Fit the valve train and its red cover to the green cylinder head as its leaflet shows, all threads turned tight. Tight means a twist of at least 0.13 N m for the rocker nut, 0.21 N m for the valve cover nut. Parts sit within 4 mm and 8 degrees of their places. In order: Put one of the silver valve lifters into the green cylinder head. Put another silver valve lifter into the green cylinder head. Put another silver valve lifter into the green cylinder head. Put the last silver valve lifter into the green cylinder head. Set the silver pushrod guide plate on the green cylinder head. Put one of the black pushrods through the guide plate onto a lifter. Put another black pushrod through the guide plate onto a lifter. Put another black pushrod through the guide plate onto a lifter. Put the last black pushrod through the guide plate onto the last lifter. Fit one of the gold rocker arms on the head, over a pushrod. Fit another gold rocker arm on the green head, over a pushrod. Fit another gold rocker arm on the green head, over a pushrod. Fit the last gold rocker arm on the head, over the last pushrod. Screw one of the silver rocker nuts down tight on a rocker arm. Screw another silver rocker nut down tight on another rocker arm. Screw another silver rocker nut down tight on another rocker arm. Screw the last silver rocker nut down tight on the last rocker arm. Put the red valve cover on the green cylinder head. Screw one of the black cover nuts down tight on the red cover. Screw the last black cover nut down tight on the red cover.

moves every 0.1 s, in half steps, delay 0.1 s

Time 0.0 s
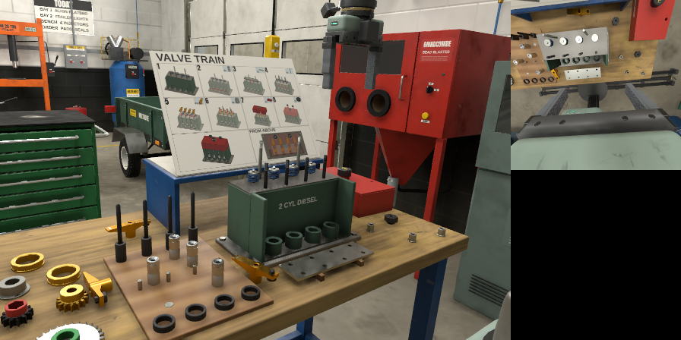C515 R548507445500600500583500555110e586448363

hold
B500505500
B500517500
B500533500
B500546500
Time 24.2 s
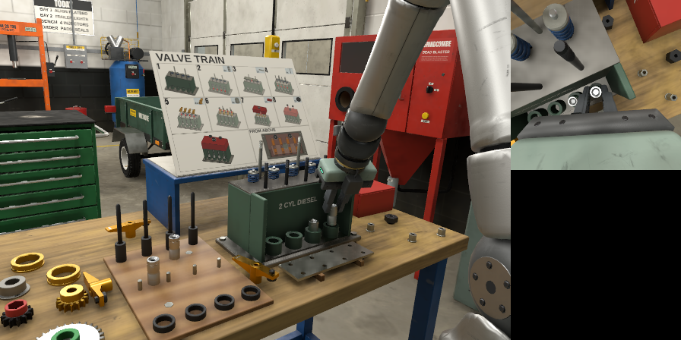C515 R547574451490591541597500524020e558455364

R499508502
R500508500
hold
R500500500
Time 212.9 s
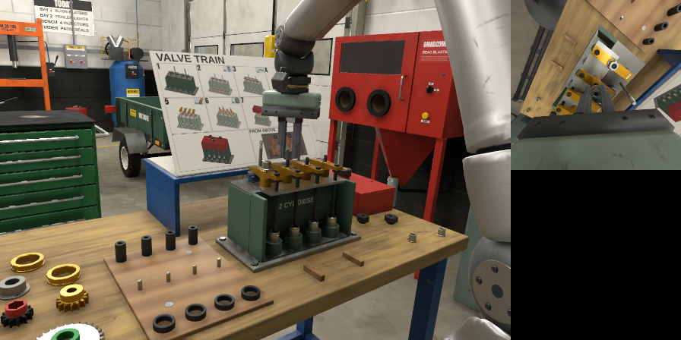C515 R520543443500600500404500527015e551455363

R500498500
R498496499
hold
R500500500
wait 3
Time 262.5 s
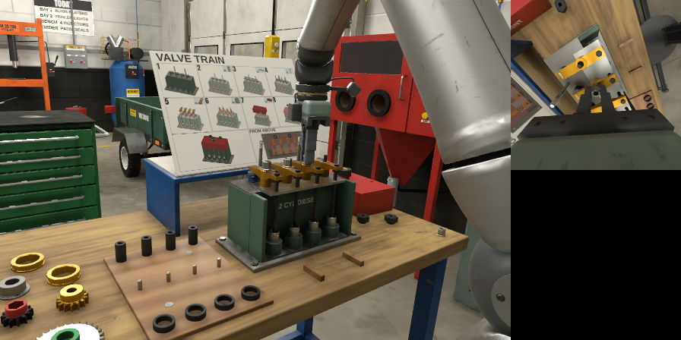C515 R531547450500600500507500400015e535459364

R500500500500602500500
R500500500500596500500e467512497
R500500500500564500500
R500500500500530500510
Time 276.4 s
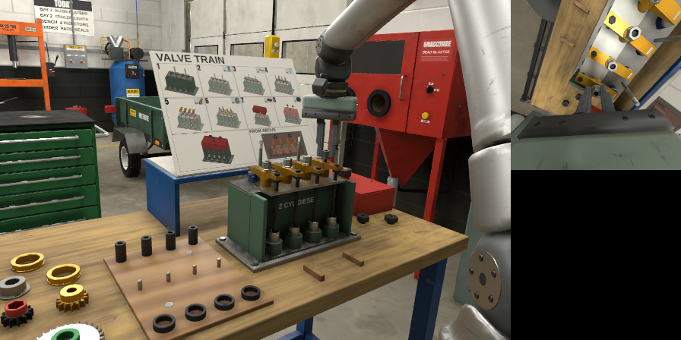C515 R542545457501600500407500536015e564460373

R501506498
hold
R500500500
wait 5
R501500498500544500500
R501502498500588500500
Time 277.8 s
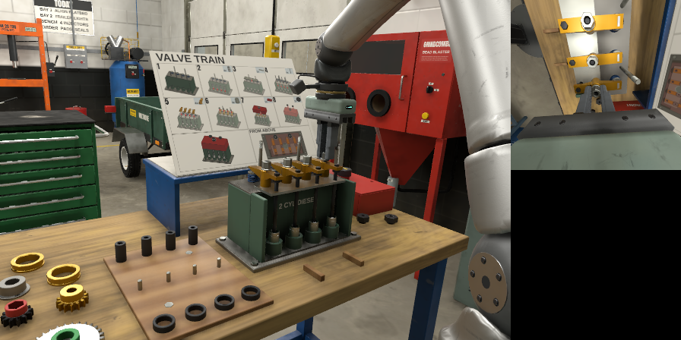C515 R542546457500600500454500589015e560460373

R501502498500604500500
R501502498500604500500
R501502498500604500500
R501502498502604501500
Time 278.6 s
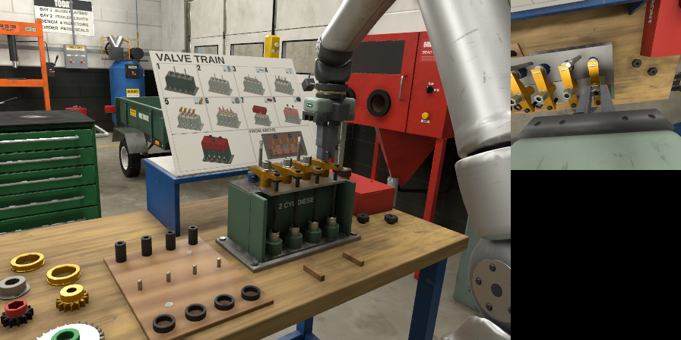C515 R542546458500600501590500544015e551460372

R501502498500604500500
R501502498500604500500
R501502498500604500500
R500502497500604500500
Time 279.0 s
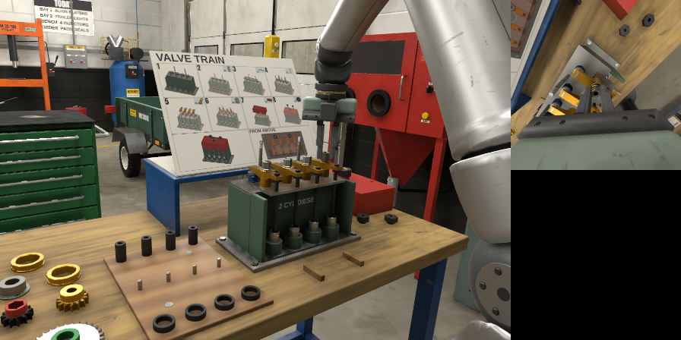C515 R542546458501600500594500465015e547460371

R500502497500604500500
R500502497502604501500
R500502497502604501500
R500502497500602500500
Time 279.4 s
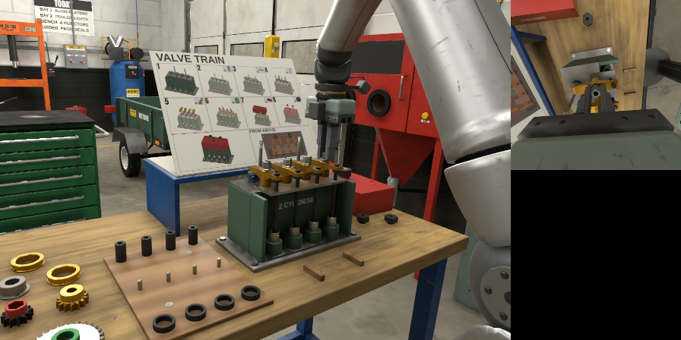C515 R542546458500600500541500409015e542461371

R500502497500602500500
R500502497500604500500
R500502497500604500500
R500502497502598501500
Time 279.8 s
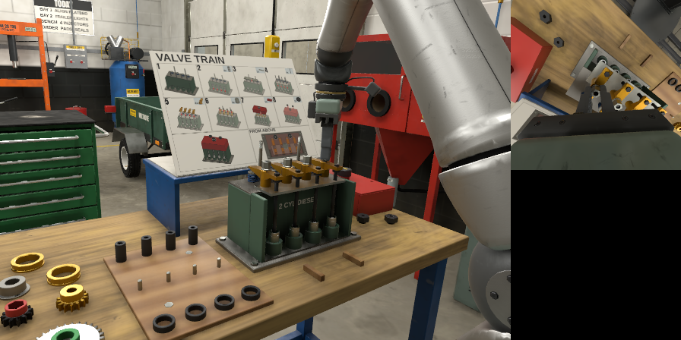C515 R542546457501600500463501407015e537462370

R500502497502566501500
R500502497500530500510
hold
R500500500500502500500
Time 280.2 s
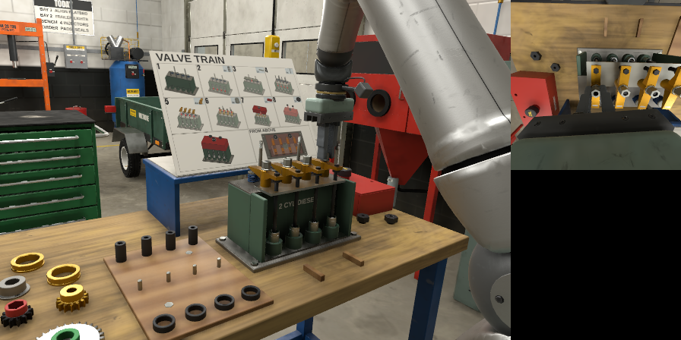C515 R542546457500600500423501437025e533464370

hold
R500500500500492500500
R500500500500456500500
R500500500500416500500
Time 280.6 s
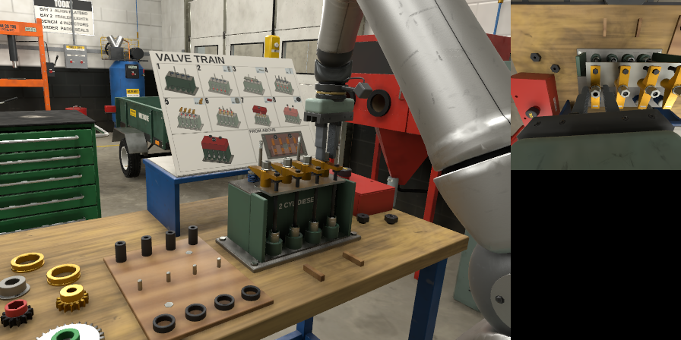C515 R542546457500600500424501436025e533464370

R502500501500400500500
R500500500500398500500
R500500500500396500500
R500500500498396499500
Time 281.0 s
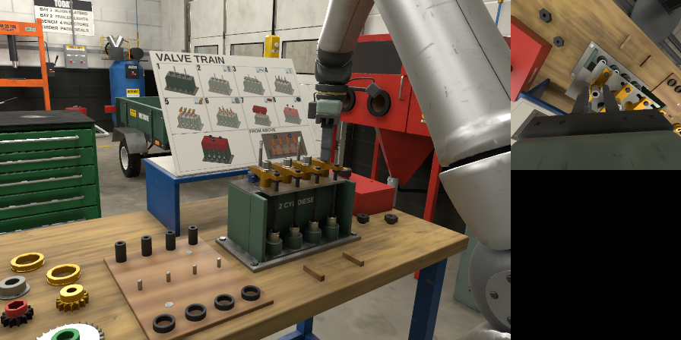C515 R542546457500600501484501401025e539462370

R500500500498398499500
R500500500500398500500
R502500501500398500500
R500500500500398500500
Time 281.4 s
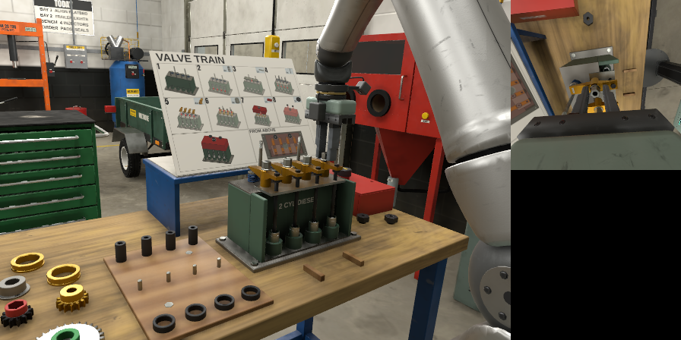C515 R542546457500600500560500420025e544460371

R500500500500396500500
R500500500498396499500
R499500502498398499500
R500500500500398500500
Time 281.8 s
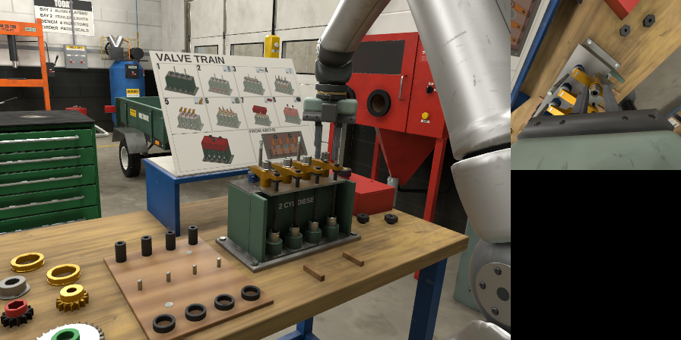C515 R542546457500600500599500487025e549460371

R501500498500398500500
R500500500500396500500
R499500502500396500500
R500498500500398500500
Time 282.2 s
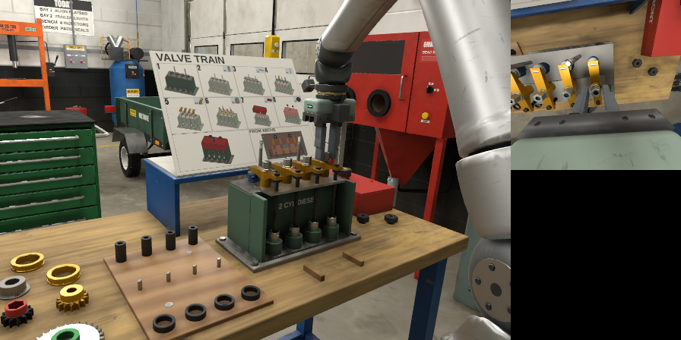C515 R542546457500600500579500562025e553459372

R500500500500398500500
R500500500500396500500
R500500500498396499500
R500500500500398500500
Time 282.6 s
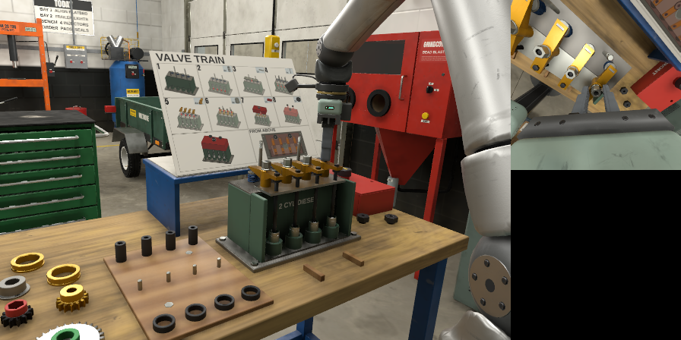C515 R542546457500600500511500599025e557459372

R500502500500398500500
R500500500501396498500
R500500500500396500500
R501500498500404500500
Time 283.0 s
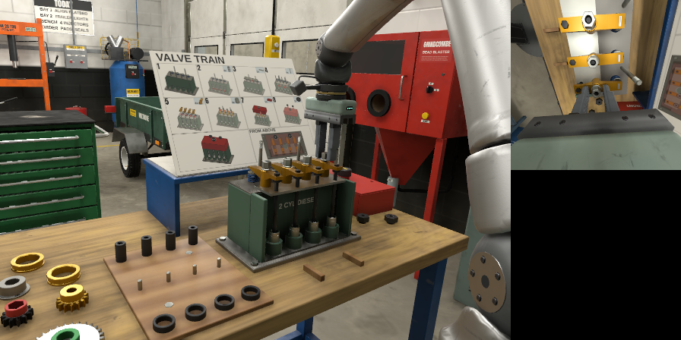C515 R542546457500600500436500577025e562460373

R500500500500436500500
R498500499500470500500
hold
R500500500500498500500
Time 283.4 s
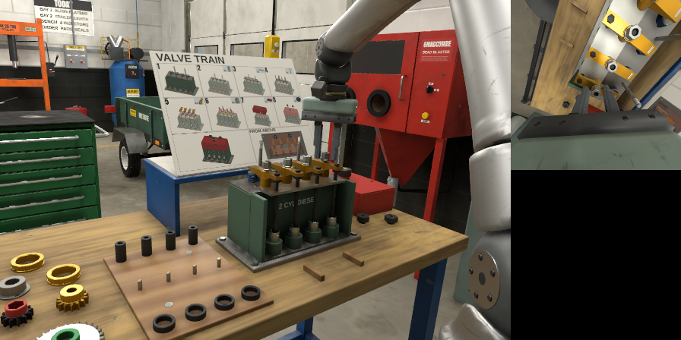C515 R542546457500600500407500537025e564460374

hold
R500500500500500500474
hold
hold
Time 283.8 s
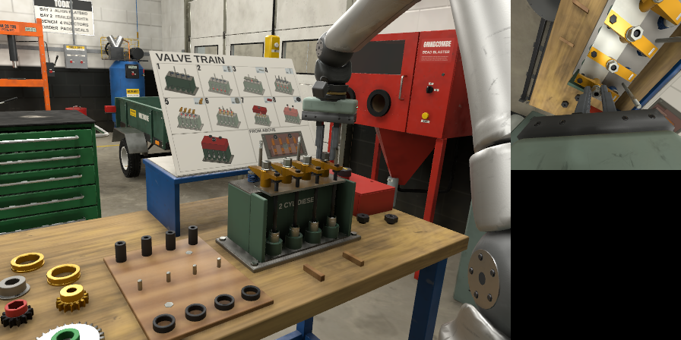C515 R542546457500600501407500536015e565460374

hold
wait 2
R500500500500546500500
R500500500500590500500
R500500500500602500500
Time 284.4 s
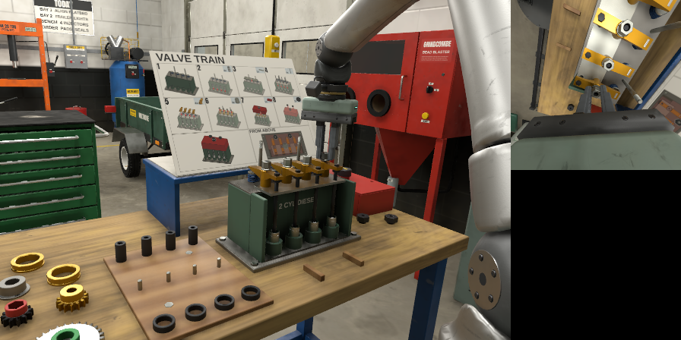C515 R542546457500600500418500557015e564460374

R501500498500602500500
R503500500500604500500
R503500500500604500500
R503500500500602500500
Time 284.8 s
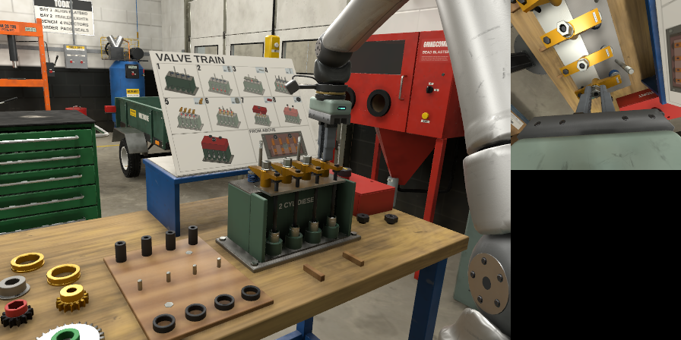C515 R542546457500600500483500599015e559460373

R501500498500602500500
R501500498500604500500
R502500497500604500500
R502500497500604500500
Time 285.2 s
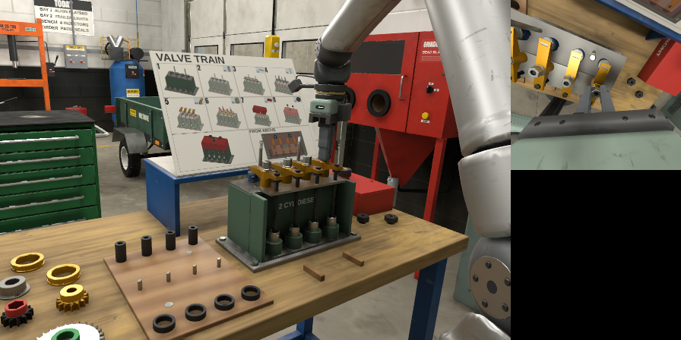C515 R542546458500600500559500581015e555460372

R502500497500602500500
R502500497500602500500
R502500497500604500500
R502500497500604500500
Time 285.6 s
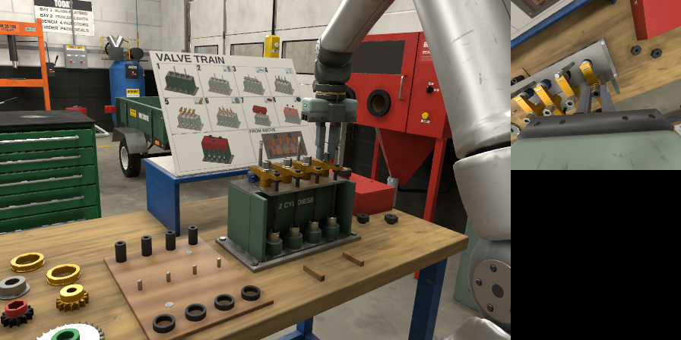C515 R542546458500600500599500515015e551460372

R501500496500604500500
R501500496500602500500
R501500496500602500500
R500500497500604500500
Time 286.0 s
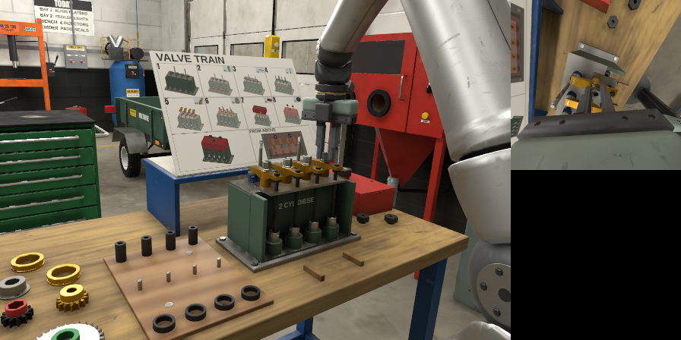C515 R542546458500600500580500439015e547460371

R500500497500604500500
R500500497500602500500e471504495
R500500497500602500500
R500500497500604500500
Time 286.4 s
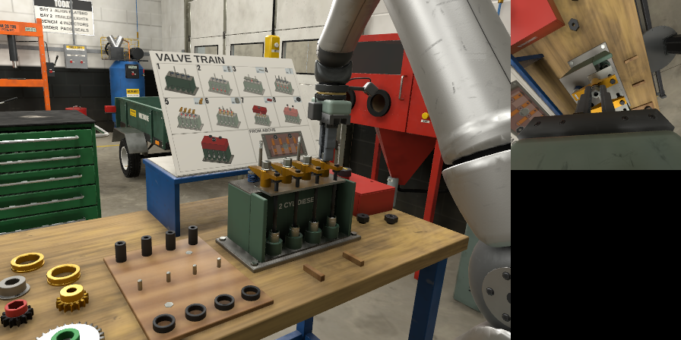C515 R542546458500600500512500401015e541461371

R500500497500604500500
R498500499502602501500
R498500499502596501500
R498500499500564500500
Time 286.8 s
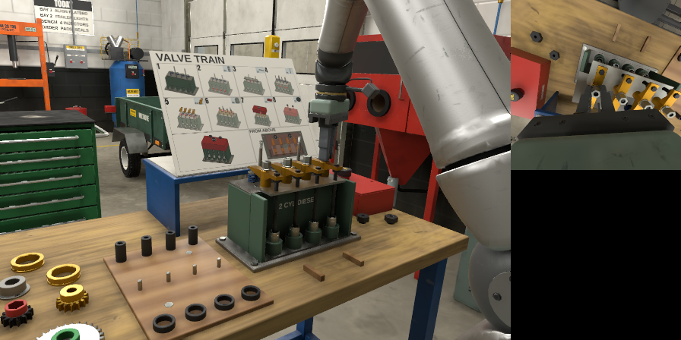C515 R542546457500600500438500422015e535463370

R498500499500530500510
R498500499500510500500
R500500500
hold
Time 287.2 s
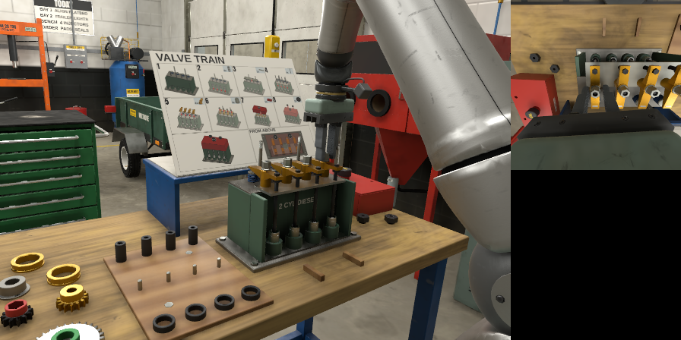C515 R542546457500600500422500437025e533464370

R500500500500492500500
R500500500500456500500
R500500500500416500500
R503500500500400500500
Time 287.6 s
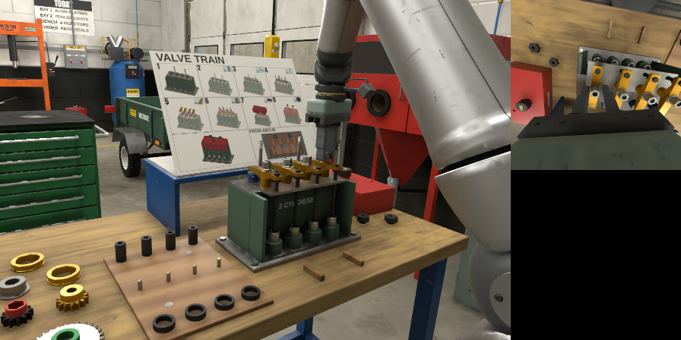C515 R542547457500600500439500421025e534463370

R500500500500398500500
R500500500500396500500
R500500500501396498500
R500500500500398500500
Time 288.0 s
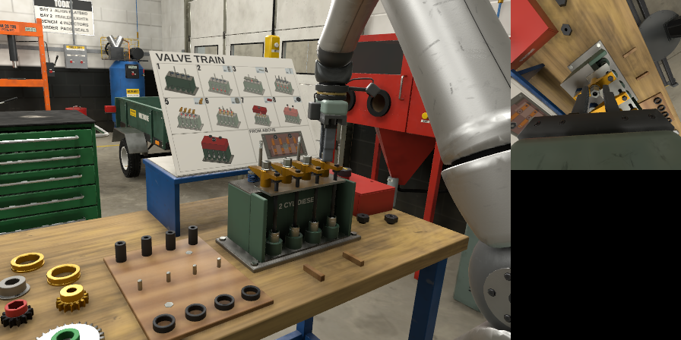C515 R542547457500600500514500401025e540461370

R500500500498398499500
R502500501498396499500
R500498500500396500500
R500500500500398500500
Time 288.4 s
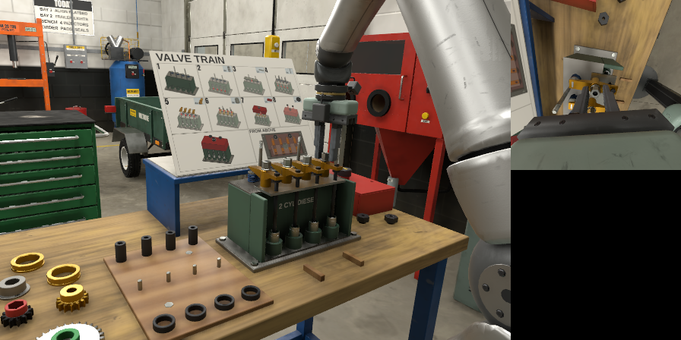C515 R542547457500600500581500441025e545460371

R500500500500398500500
R499500502500396500500
R500500500500398500500
R500500500500398500500
